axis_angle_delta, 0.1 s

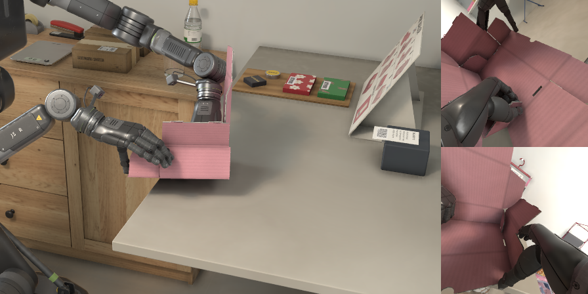R 489 -110 940, 47 9 -88, 88 -9 46, 96, tips 15 -13 123, 23 105 124, 4 107 125, -12 107 122, -28 104 102. L 545 120 859, 9 -2 -100, -10 99 -3, 0, tips 17 -35 126, 20 -50 122, 5 -47 123, -13 -51 121, -28 -50 109. Base. Camera 997 -1363 1680, -23 86 -46, 96 28 4

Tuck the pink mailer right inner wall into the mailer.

right position: 0.0 0.7 -0.5; rotation: -0.65 0.31 0.70 2.4; thumb: 0.0 0.0 0.0; index: 0.5 -0.4 0.1; middle: 0.0 0.0 0.0; ring: 0.0 -0.1 0.0; little: 0.0 0.0 0.0
left position: -1.0 -0.1 -2.3; rotation: 0.65 0.65 -0.39 2.3; thumb: 0.0 -2.2 -0.8; index: 0.0 0.4 0.0; middle: 0.0 0.0 0.0; ring: 0.0 0.0 0.0; little: 0.0 0.0 0.0
base: 0.0 0.0 0.0
